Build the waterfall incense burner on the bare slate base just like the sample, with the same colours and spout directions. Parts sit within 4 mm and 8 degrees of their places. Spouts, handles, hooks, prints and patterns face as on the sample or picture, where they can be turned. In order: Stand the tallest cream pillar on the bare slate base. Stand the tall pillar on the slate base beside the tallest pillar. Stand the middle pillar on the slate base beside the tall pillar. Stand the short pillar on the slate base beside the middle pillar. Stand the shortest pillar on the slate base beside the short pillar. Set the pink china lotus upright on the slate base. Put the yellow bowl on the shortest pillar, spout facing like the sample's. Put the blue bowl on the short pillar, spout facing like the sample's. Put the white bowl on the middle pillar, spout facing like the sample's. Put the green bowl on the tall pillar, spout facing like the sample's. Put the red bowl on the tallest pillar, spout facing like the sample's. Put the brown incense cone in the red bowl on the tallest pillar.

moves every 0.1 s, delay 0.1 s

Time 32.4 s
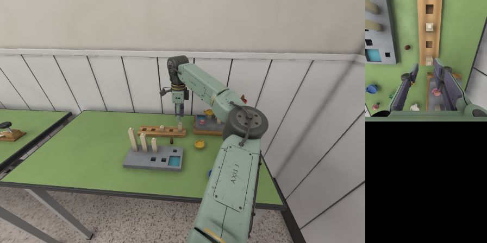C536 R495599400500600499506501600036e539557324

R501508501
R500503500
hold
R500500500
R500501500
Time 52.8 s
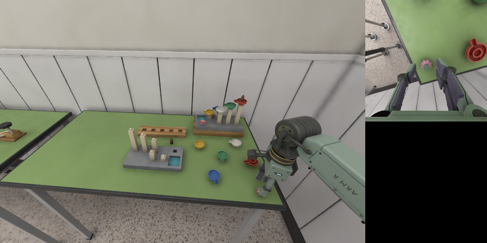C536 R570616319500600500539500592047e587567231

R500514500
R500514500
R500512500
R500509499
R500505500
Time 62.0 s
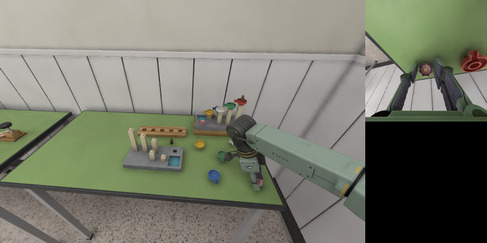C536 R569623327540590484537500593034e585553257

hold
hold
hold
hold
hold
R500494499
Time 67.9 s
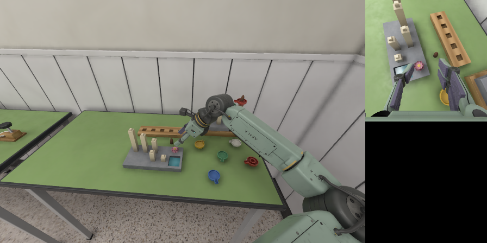C536 R499605367450583524534493594061e581578283

R528501512503476479500
R527503512501475480500
R527506512499474479500
R524511511498474480500
R521517509497475482500
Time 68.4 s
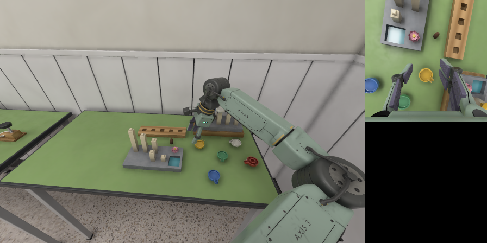C536 R513605373476597510485486598062e575567293

R515522506496478485500
R510525503496481488500
R504521501498489492500
R501515500499496496500
R500507500500499499500
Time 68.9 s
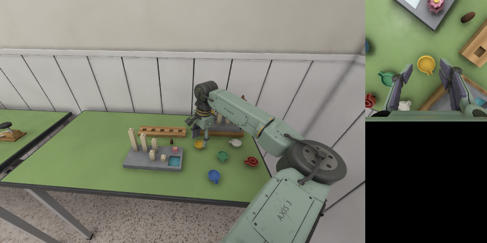C536 R520616376499600500449500586063e569565301

hold
hold
R500500500500495500500
R500500500500489500500
R500500500500483500500
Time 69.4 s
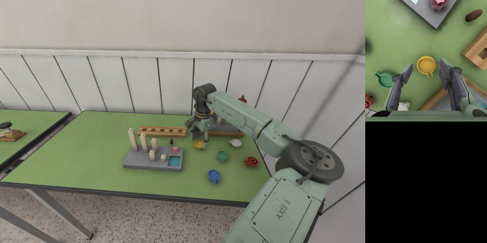C536 R520618376500600500446500584062e569566301

R500500500500479500500
R500500500500481500500
R500500500500486500500
R500500500500492500500
hold
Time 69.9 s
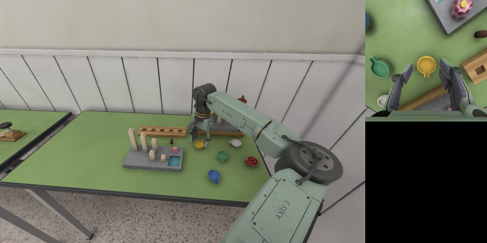C536 R520618376500600500423500564062e569567301

hold
R500504500
R499508501
R499511501
R500511500500499501500
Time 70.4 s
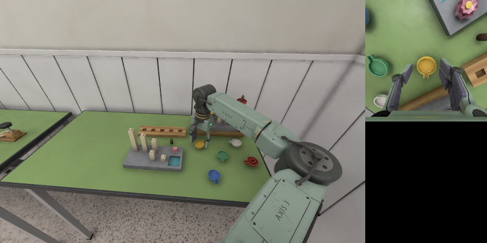C536 R520620377500600500421500561062e569568301

R501509500
R501506500500500500500
hold
R499501500
R500500500500500500477
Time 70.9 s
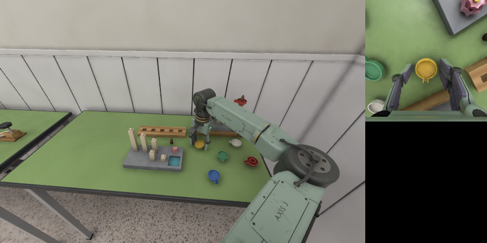C536 R520624377500600500421500561063e569570301

R500500500
R500500500
hold
hold
hold
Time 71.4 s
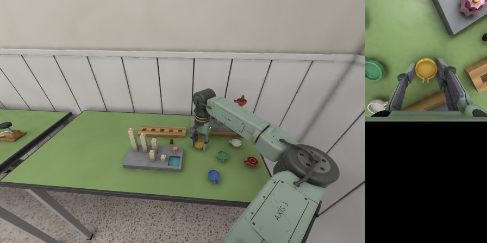C536 R520624377500600500421500561046e569570301

R500500500500500500492
hold
R500500500500500500504
hold
hold
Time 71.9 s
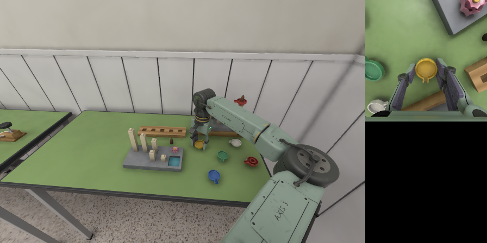C536 R520624377500600499421500561046e569570301

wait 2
R499494499
R497486498500501500500
R487478492500505500500
R475474485500511500500
R466475480500519500500
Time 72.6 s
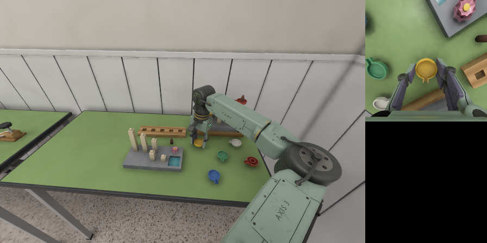C536 R518618375499600500423500563046e569567301

R460479476500525500500
R456482473499528500500
R456484473499529500500
R455486473500529501500
R457489474500529501500
